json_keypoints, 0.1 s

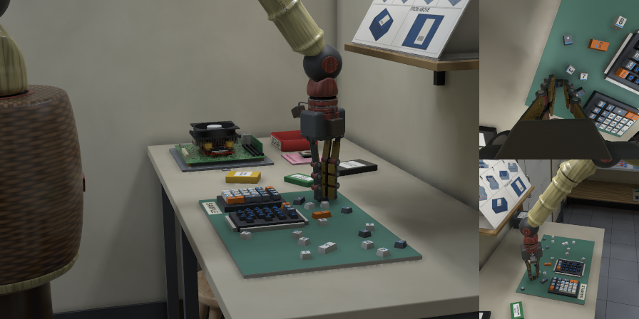R 717 18 34, 0 -1 -100, -92 -40 0, 17. Base. Camera 131 -1502 483, 25 94 -23, 96 -26 -3
{"arm": {"points": [716.8, 18.7, 154.1, 733.4, 25.4, 34.0, 699.7, 10.8, 34.2]}, "base": [0.0, 0.0, 0.000]}

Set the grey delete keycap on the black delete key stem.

{"arm": {"points": [716.7, 19.1, 153.7, 731.2, 24.9, 33.7, 701.9, 12.2, 33.8]}}
